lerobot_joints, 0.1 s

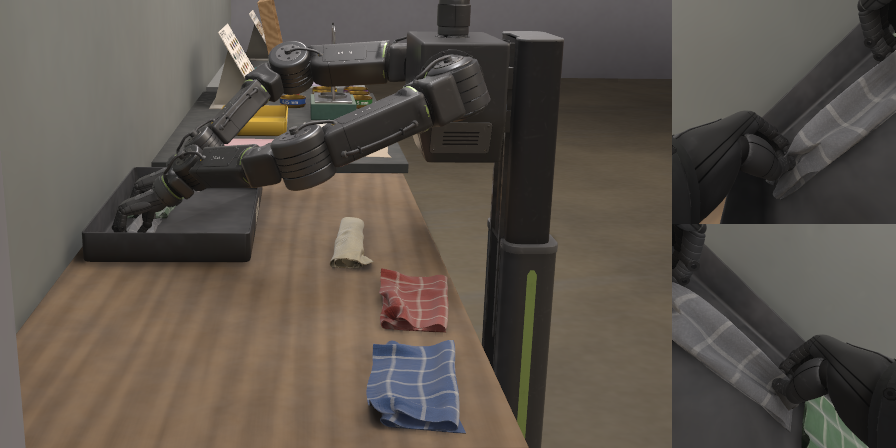R joints 89 16 -124 70 38 -41 95, 688 -80 26, 23 0 -97, 97 2 23, 1, tips 15 36 103, 17 50 106, 3 48 106, -10 44 103, -23 45 92. L joints 69 23 -86 72 26 -51 69, 686 93 26, 22 0 -97, -97 2 -22, 1, tips 13 -34 103, 17 -49 106, 3 -47 105, -11 -44 103, -24 -44 92. Torso joints 746. Base. Camera 347 1886 570, -3 -96 -27, -100 3 1
{"right_j1.pos": 89.3, "right_j2.pos": 15.9, "right_j3.pos": -123.7, "right_j4.pos": 70.1, "right_j5.pos": 37.8, "right_j6.pos": -40.8, "right_j7.pos": 94.9, "right_grip.pos": 1, "right_thumb_x.pos": 14.6, "right_thumb_y.pos": 35.7, "right_thumb_z.pos": 102.9, "right_index_x.pos": 17.1, "right_index_y.pos": 49.8, "right_index_z.pos": 105.7, "right_middle_x.pos": 3.0, "right_middle_y.pos": 48.3, "right_middle_z.pos": 105.5, "right_ring_x.pos": -10.3, "right_ring_y.pos": 43.7, "right_ring_z.pos": 102.7, "right_little_x.pos": -23.3, "right_little_y.pos": 44.6, "right_little_z.pos": 91.8, "left_j1.pos": 68.6, "left_j2.pos": 23.5, "left_j3.pos": -86.4, "left_j4.pos": 71.7, "left_j5.pos": 26.0, "left_j6.pos": -51.4, "left_j7.pos": 69.1, "left_grip.pos": 1, "left_thumb_x.pos": 12.6, "left_thumb_y.pos": -34.0, "left_thumb_z.pos": 103.4, "left_index_x.pos": 17.3, "left_index_y.pos": -48.7, "left_index_z.pos": 105.7, "left_middle_x.pos": 3.4, "left_middle_y.pos": -46.8, "left_middle_z.pos": 104.5, "left_ring_x.pos": -10.9, "left_ring_y.pos": -44.2, "left_ring_z.pos": 102.6, "left_little_x.pos": -23.6, "left_little_y.pos": -44.0, "left_little_z.pos": 91.8, "t1.pos": 746.2, "forward.pos": 0.0, "left.pos": 0.0, "turn_left.pos": 0.0}

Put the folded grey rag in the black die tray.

{"right_j1.pos": 89.4, "right_j2.pos": 14.2, "right_j3.pos": -123.3, "right_j4.pos": 65.3, "right_j5.pos": 50.5, "right_j6.pos": -38.9, "right_j7.pos": 83.8, "right_grip.pos": 0, "right_thumb_x.pos": 15.2, "right_thumb_y.pos": 51.5, "right_thumb_z.pos": 95.8, "right_index_x.pos": 17.4, "right_index_y.pos": 36.6, "right_index_z.pos": 100.7, "right_middle_x.pos": 3.6, "right_middle_y.pos": 43.4, "right_middle_z.pos": 102.9, "right_ring_x.pos": -10.9, "right_ring_y.pos": 43.5, "right_ring_z.pos": 101.8, "right_little_x.pos": -23.3, "right_little_y.pos": 44.1, "right_little_z.pos": 91.8, "left_j1.pos": 70.0, "left_j2.pos": 21.4, "left_j3.pos": -86.3, "left_j4.pos": 67.0, "left_j5.pos": 34.6, "left_j6.pos": -51.9, "left_j7.pos": 62.5, "left_grip.pos": 0, "left_thumb_x.pos": 14.7, "left_thumb_y.pos": -52.2, "left_thumb_z.pos": 95.3, "left_index_x.pos": 16.7, "left_index_y.pos": -35.9, "left_index_z.pos": 100.7, "left_middle_x.pos": 3.7, "left_middle_y.pos": -42.2, "left_middle_z.pos": 102.5, "left_ring_x.pos": -10.6, "left_ring_y.pos": -42.6, "left_ring_z.pos": 101.9, "left_little_x.pos": -23.6, "left_little_y.pos": -44.0, "left_little_z.pos": 91.8, "t1.pos": 746.5, "forward.pos": 0.0, "left.pos": 0.0, "turn_left.pos": 0.0}
